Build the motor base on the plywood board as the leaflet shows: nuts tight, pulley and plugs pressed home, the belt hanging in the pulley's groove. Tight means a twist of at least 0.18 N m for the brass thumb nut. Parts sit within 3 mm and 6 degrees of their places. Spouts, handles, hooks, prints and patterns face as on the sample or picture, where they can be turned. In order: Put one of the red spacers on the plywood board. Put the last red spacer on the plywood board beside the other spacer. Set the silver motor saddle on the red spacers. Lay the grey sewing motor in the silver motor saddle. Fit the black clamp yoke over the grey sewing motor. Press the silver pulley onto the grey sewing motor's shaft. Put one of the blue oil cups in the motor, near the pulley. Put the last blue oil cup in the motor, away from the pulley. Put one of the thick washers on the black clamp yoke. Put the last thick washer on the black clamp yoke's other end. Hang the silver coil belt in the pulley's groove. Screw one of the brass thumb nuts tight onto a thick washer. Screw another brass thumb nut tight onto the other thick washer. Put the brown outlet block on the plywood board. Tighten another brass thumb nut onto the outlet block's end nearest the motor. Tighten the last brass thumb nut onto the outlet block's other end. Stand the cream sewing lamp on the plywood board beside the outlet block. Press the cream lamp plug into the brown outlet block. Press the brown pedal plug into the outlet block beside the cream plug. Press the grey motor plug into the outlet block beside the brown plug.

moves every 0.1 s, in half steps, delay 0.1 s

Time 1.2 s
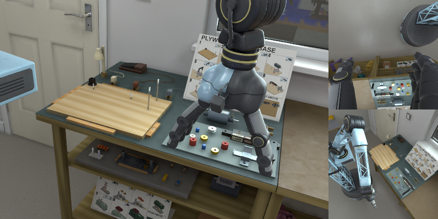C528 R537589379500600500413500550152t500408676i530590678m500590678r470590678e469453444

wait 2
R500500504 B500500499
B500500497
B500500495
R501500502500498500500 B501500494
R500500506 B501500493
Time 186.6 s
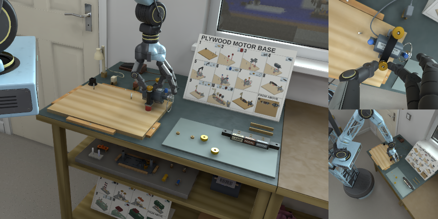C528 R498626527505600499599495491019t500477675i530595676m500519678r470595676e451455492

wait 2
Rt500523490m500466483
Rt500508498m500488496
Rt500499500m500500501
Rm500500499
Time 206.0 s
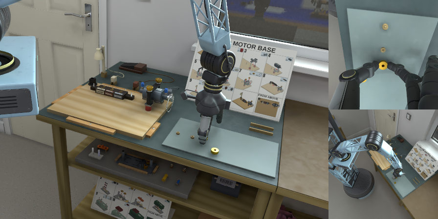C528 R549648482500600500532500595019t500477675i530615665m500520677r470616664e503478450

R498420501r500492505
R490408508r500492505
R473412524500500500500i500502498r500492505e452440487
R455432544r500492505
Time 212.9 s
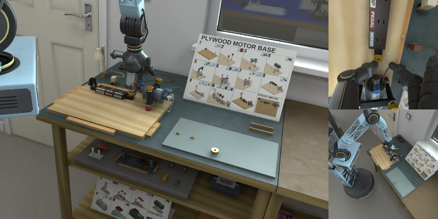C528 R482640549505599515530484594028t500474675i530618663m500525678r470622659e461465496

R472504516t500495502i500505496
R480504525i500505496
R489504530t500499501
R502504532t500502500
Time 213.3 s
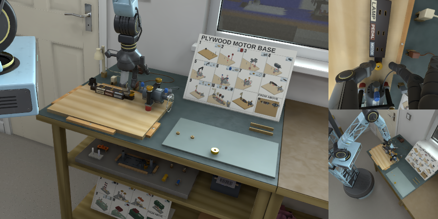C528 R476640552505599515531484594034t500467677i530621660m500525678r470622659e457465499

R512504530t500504500
R523504525t500507499
R532506521t500511499
R542510507t500514498
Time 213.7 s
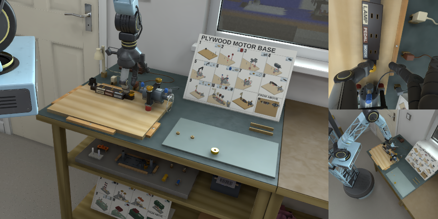C528 R476639557504599514531486594039t500462678i530622660m500525678r470622659e457466500

R550508491t500513498
R552506475t500509498
R527502470
R506500472t500499500
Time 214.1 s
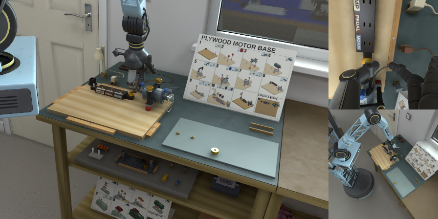C528 R484640557504599515532485593023t500478675i530622660m500525678r470622659e463468498

R494500474t500496500i500501499r500500499
R486500476t500494501r500501499
R478500477t500492502r500501499
R469502487t500491502
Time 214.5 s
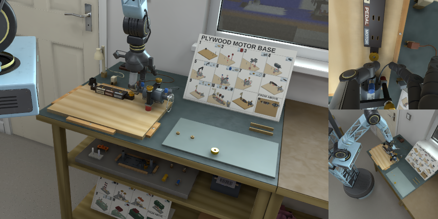C528 R485640551505599515531484594022t500480674i530621660m500525678r470622659e463466496

R465502499t500492502
R467504509t500493502
R474506517
R481504523t500496502
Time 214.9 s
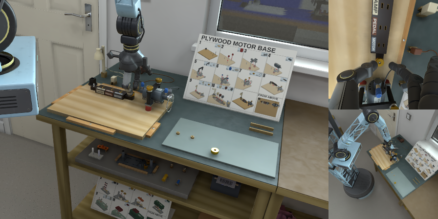C528 R478640550505599515530484594029t500473675i530621661m500525678r470623659e459465497

R484502526
R487494522
R496484512t500500501
R529486482t500503500
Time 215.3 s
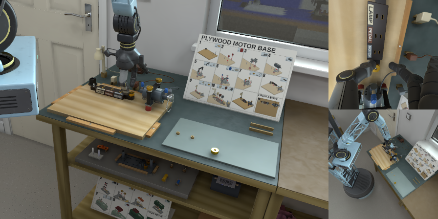C528 R475639554505599515530485594033t500468677i530621661m500525678r470623659e456465500

R559494453t500504499i500503497r500501499
R551502460i500504496
Ri500505496r500502499
R498500501
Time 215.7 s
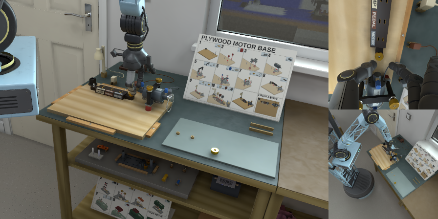C528 R484638548505599515531484594030t500471677i530620661m500525678r470623658e462464494

hold
Ri500501499
Rr500501499
R498506505
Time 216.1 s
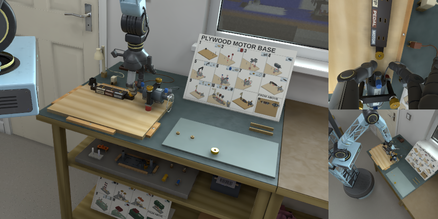C528 R483638548505599515531484594030t500472676i530625657m500525678r470623658e462464493

R496516510
R487518510r500502498
R474508506
R467500505
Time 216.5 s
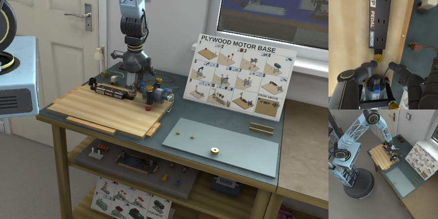C528 R482640549505599515531484594029t500472676i530625657m500525678r470623659e462466496

R468504513
R476504520t500502499
R484502526t500503499
R488496524t500504499r500503497
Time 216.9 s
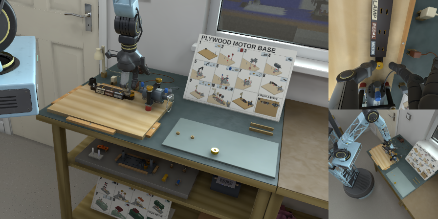C528 R476640551505599515531485594031t500471676i530625657m500525678r470623659e457465499

R493484520
R512480497
R547490462t500501500
R557506455t500499500
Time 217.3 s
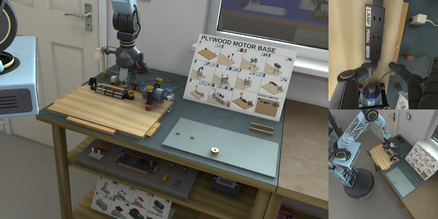C528 R476638555505599515531484594028t500474675i530625657m500525678r470623659e456464499

R530518484
R494518507
R473510507
R469502504
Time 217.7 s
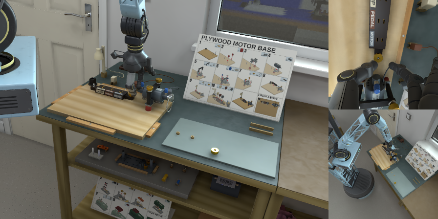C528 R482640550505599515531484594029t500473675i530625657m500525678r470622659e462466496

R470504512t500501501
R474502521
R480502525
R486498525
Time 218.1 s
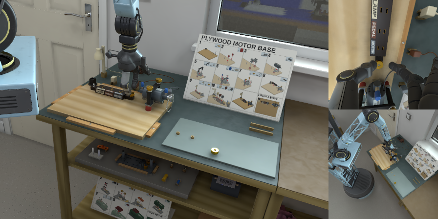C528 R477640551505599515531485594030t500471676i530625657m500525678r470622659e457465499

R489486522t500503500
R498484505502486499500
R512496476500462500500
R523508456500444500500t500500499
